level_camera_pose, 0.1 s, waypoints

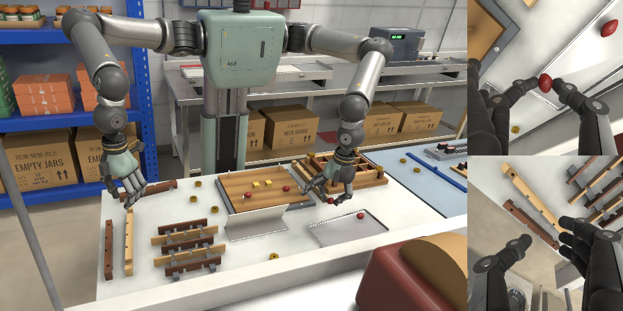R -276 540 685, 0 100 0, 93 0 -38, 36, tips 0 -27 145, 23 26 147, 0 26 147, -23 26 147. L 343 620 808, -3 100 2, 87 4 -49, 16, tips 0 18 145, 23 -87 141, 0 -16 147, -23 -87 141. Base. Camera 713, 2 50 86, 100 -4 0
R431635421500600500593500462036t500500500i500500500m500500500r500500500 L586655452497600502587504451016t500500500i500500500m500500500r500500500 B500500500

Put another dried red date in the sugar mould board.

L579655456497600502583504444001t500496499m500506498 B500501500
